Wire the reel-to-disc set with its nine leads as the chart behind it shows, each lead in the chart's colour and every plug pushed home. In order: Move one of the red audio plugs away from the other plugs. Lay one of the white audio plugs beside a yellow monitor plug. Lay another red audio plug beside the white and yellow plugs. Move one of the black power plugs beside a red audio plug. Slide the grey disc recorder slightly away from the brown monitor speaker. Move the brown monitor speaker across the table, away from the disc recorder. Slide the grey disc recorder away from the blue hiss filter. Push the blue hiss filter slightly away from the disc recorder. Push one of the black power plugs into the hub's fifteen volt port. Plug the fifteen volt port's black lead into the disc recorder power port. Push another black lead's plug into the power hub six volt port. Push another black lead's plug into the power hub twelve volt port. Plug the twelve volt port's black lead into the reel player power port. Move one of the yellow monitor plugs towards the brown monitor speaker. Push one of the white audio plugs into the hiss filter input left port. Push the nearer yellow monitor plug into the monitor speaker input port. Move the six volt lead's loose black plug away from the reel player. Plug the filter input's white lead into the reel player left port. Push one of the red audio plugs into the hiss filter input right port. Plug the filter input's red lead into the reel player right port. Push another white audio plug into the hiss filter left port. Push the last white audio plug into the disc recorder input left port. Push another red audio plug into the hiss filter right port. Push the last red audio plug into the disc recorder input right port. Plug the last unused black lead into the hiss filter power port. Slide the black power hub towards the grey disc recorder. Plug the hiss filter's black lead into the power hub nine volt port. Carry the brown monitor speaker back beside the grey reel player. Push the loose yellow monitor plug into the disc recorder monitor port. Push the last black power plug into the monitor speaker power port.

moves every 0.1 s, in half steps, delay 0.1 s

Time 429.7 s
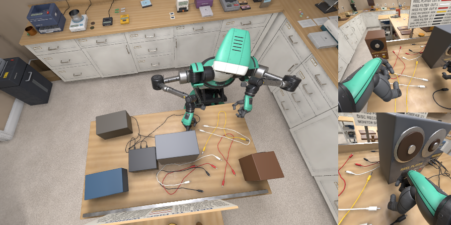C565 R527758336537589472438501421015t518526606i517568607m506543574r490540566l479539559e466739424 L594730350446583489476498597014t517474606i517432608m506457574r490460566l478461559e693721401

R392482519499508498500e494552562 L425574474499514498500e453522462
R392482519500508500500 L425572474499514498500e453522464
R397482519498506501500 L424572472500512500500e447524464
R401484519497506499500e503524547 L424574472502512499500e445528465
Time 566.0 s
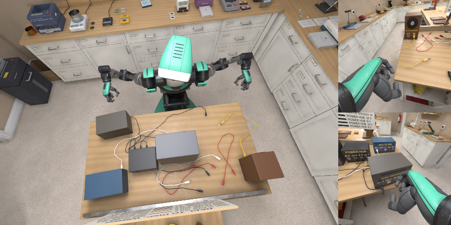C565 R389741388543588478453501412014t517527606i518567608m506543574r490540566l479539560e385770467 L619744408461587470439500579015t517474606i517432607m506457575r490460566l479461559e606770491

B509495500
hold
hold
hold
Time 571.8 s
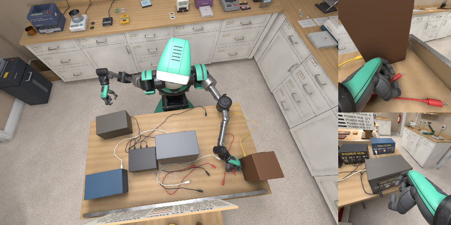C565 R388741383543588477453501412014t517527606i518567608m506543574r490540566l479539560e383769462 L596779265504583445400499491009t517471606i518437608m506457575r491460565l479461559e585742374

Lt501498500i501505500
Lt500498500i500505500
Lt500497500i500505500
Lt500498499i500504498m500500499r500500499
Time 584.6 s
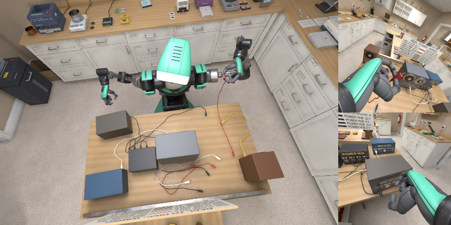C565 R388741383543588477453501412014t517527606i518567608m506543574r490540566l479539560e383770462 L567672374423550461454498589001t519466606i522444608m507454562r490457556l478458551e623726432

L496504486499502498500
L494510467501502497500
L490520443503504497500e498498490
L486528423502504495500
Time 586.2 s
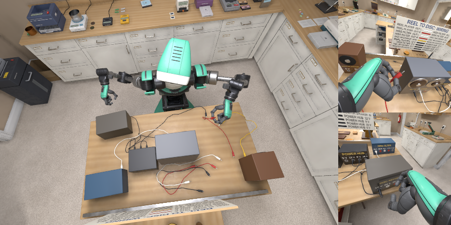C565 R388741383543588478453501412014t517527606i518567608m506543574r490540566l479539560e383770462 L552703329429567478469498595001t521465606i519445608m507454562r490456555l478458550e619727413

L453584518504514485500e507512512
L453586518505514487500m500500501l501500501e507510510
L454584520503514488500t500488494i503511493r500500501e505516502
L454588520503512486500t499489494e503518497
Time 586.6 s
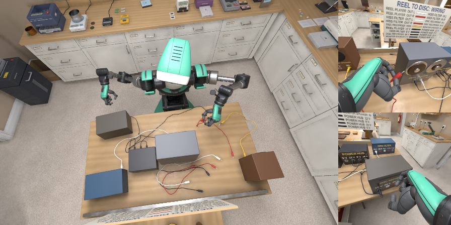C565 R388741383543588478453501412014t517527606i518567608m506543574r490540566l479539560e383769462 L542721333435575487479498598001t521465606i519444608m507454562r490456555l478458550e620731415

L456586519503510486500t499490495i502510494
L459586520503508486500
L461588521503508486500
L461588521503508486500
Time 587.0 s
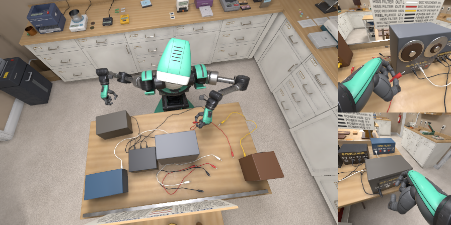C565 R388741383543588477453501412014t517527606i518567608m506543574r490540566l479539560e383770462 L533740337442581493485499599001t520466606i519444608m507454562r490456556l478458551e620734414

L461588519503508486500
L459586520503508486500e493506479
L460578518501508487500
L463568514500506489500
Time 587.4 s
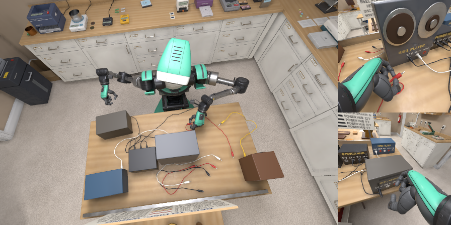C565 R388741383543588478453501412014t517527606i518567608m506543574r490540566l479539560e383770462 L525759341451587497491498600001t520466606i519444608m507454562r490456556l478458551e619737410

L463558510500504491500
L464548507500504491500i502511493
L463544505501504493500
L464540503499502494500
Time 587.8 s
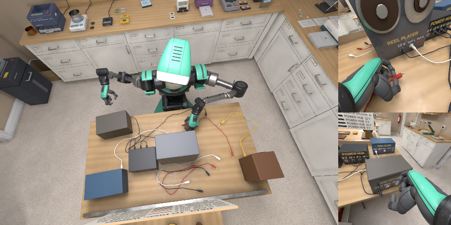C565 R388741383543588477453501412014t517527606i518567608m506543574r490540566l479539560e383770462 L517771343457590499495498600001t519466606i522444608m507454562r490456556l478458551e616739403

L466534502500502496500
L470524500
L473516499
L476510500t503489494i496511493
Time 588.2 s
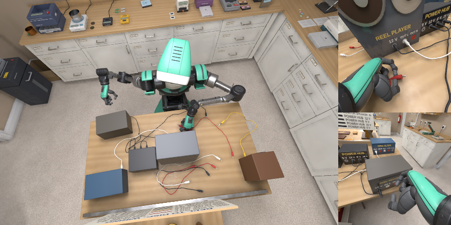C565 R388741383543588477453501412014t517527606i518567608m506543574r490540566l479539560e383770462 L510778343459591500496498600001t517466606i525445608m507454562r490456556l478458551e611740396

L482508499
L487506499e492494491
Li502510494
Lt502488493i503511493
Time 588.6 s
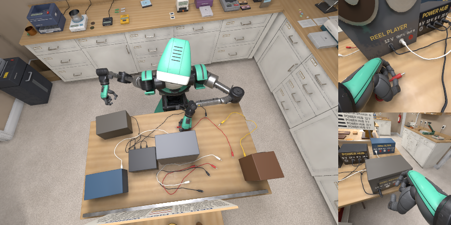C565 R388741383543588478453501412014t517527606i518567608m506543574r490540566l479539560e383770462 L507779343459591500496498600001t519466606i519444608m507454562r490456556l478458551e608740392

Lt501489494i501510493
Lt501488493i501512492
Lt501489495i503510494
Lt501491496i502509495
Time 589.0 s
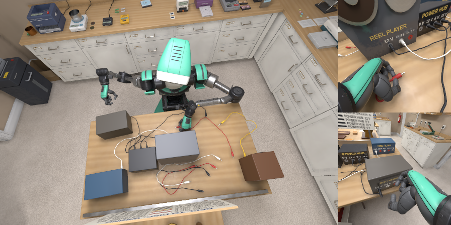C565 R388741383543588478453501412014t517527606i518567608m506543574r490540566l479539560e383770462 L507779343459591500496498600001t520466606i519444608m507454562r490456556l478458551e608740392

Lt500497499i498504498
Lt500500499i494500499
Lt500501500i498499500
Lt500502500i499498500
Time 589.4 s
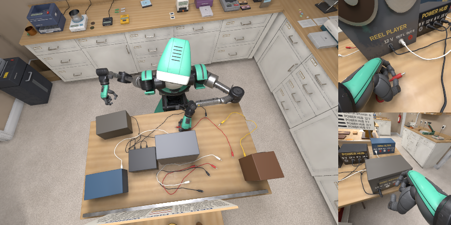C565 R388741383543588477453501412014t517527606i518567608m506543574r490540566l479539560e383769462 L507779343459591500496498600002t520466606i519443608m507454562r490456556l478458551e608740392

Lt500503500i499498499
Lt500506500i499493499m500501502r500501501l500501501
Lt499509500i499490499m500502506r500502505l501503503
Lt498505500i499492500m500502507r500502504l501503504
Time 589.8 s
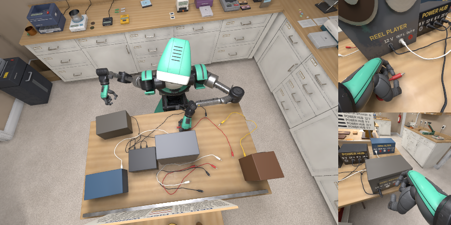C565 R388741383543588477453501412014t517527606i518567608m506543574r490540566l479539560e383769462 L507779343459591500496498600010t520471606i518438607m507455563r490457557l478458551e608740392

Lt498501500m500501507r500502506l500502505
Lm500500506r499500504
Ll500500502
Lr500500502l501500502
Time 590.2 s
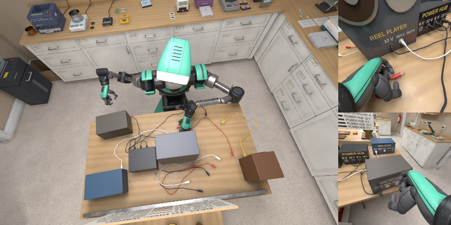C565 R388741383543588477453501412014t517527606i518567608m506543574r490540566l479539560e383769462 L507779343459591500496498600015t518474606i517432607m507457572r490459563l478461557e608740392

Lm500500501
L500498500l500500502
L500490500r500501501
L502480499r500501501l500500501
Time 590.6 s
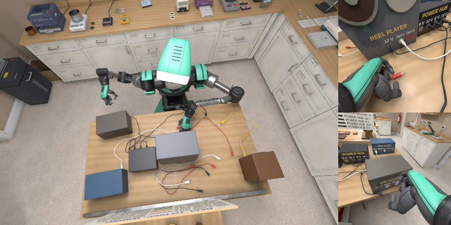C565 R388741383543588477453501412014t517527606i518567608m506543574r490540566l479539560e383769462 L507779343459591500496498600015t518474606i517432607m507457574r490459565l478461559e608740392

L509470500498500505500r500501501
L516466502499500512500r500500501
L521472502499500513500
L519482503501500513500
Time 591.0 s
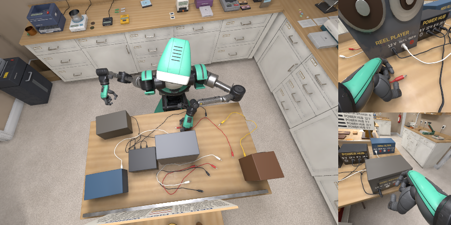C565 R388741383543588477453501412014t517527606i518567608m506543574r490540566l479539560e383769462 L509772343453589499496499600015t518474606i517432607m507457574r490460566l478461559e612739397

L512492501500500509500
hold
hold
hold
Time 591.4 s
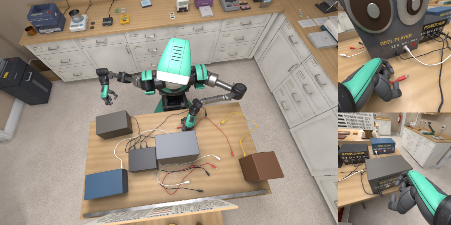C565 R388741383543588477453501412014t517527606i518567608m506543574r490540566l479539560e383769462 L511771343450587499496499600015t518474606i517432607m507457574r490460566l478461559e614740399

L496506500500498500500
L490512498500496500500
L487522495500494500500
L487528495500492500500
L488528497500494500500
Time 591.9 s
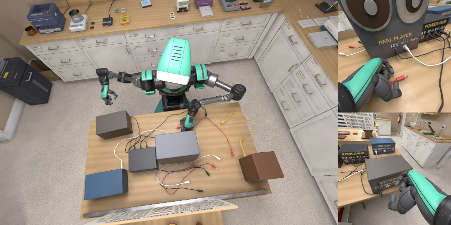C565 R388741383543588477453501412014t517527606i518567608m506543574r490540566l479539560e383769462 L509774343450587498493499600015t518474606i517432607m507457574r490460566l478461559e612741397

L490524498
L493516499500498500500
L496510500
hold
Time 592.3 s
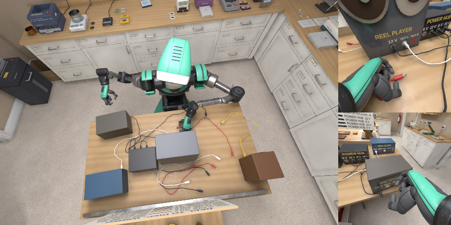C565 R388741383543588477453501412014t517527606i518567608m506543574r490540566l479539560e383769462 L507779342450587496490499600015t518474606i517432607m507457574r490460566l478461559e610743394

hold
L501500502t500498500i500502500
L500498500t500495500i500504500
L500498500
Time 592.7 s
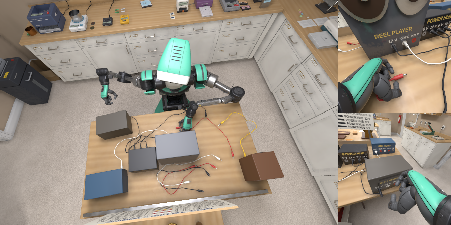C565 R388741383543588477453501412014t517527606i518567608m506543574r490540566l479539560e383769462 L507779342450587496490499600014t518474606i517432607m507457574r490460566l478461559e610744394

Li500504500
Li501504500
Lt500499500i501504500
Lt500498500i500504500
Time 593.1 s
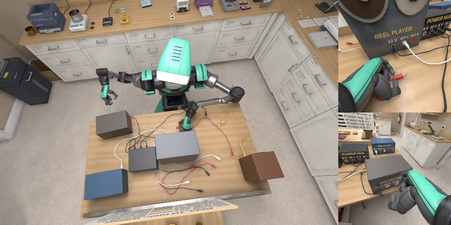C565 R388741383543588477453501412014t517527606i518567608m506543574r490540566l479539560e383769462 L507779342450587496490499600007t518469606i518437607m507457574r490460566l478461559e610743394

Lt500497500i500504500
L500494500t500497500i500504500
L500488500t500497500i500504500
L503476501t501496498i501504498e501484502
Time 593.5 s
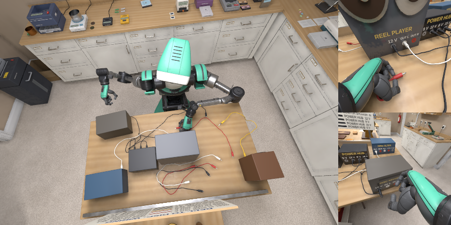C565 R388741383543588477453501412014t517527606i518567608m506543574r490540566l479539560e383769462 L507779342450587496490499600003t517467606i518442608m507457574r490460566l478461559e610743394

L507464501501500502500t502486492i503513492m500500498r500500497l501499498e506478508
L521446502500498504500t503478485i505521485m500500497
L531430502499496507500t503476484i505522483m500500497r500500497l501500497
L541418504499494507500i505523483m500500497r500500497l500500498
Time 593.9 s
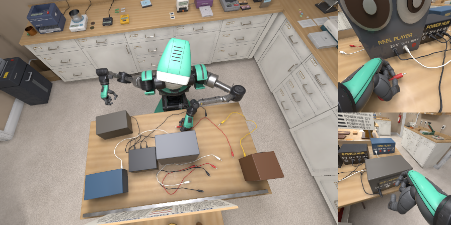C565 R388741383543588477453501412014t517527606i518567608m506543574r490540566l479539560e383770462 L508772342449586496490498599000t518465606i518443608m507457572r490460564l479460558e612740396

L545412504499494507500t503478485i505522484m500500497r500500497l500500498
L548410505500494509500t502482488i504519487m500500497r500500497l500500498
L547412508500494511500t503479486i505521485m500500497r500500497l501499498e524480549
L548414516499494512500t503477484i505522483m500500497l500499498e523484553
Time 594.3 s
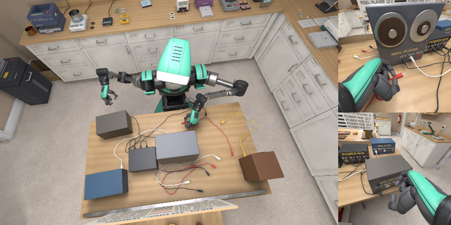C565 R388741383543588478453501412014t517527606i518567608m506543574r490540566l479539560e383770462 L519751343443582492485498599000t518464606i518443608m507456568r490460560l479460555e618735408

L549414527497492512500m500500497r500499497l500499498e521488554
L549416533499492513500t502482488i504519487m500500497l500500498e518492556
L547418536499492513500t503480486i505521485l500499498
L547416536497492514500t503477484i505522483m500499498r499499499
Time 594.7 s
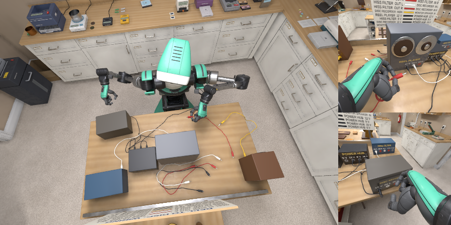C565 R388741383543588478453501412014t517527606i518567608m506543574r490540566l479539560e383770462 L528735348437577488480498598000t518464606i518443608m507456565r490459557l479459552e621733417

L547420536497492514500t503476483i505523482
L548418536497492514500m500499499r500499499
L548418536497492512500r500498499
L548420540497490512500
